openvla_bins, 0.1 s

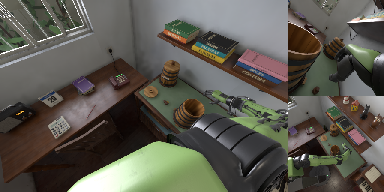R 495 21 773, -13 22 97, -54 -83 12, 56, tips 15 11 124, 23 82 125, 6 82 125, -10 40 66. Base. Camera 1663, 0 -54 -84

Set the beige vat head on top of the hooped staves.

128 125 133 127 130 140 147 128 128 128 128 128 128 128 128 128 128 128 128 128 128 128
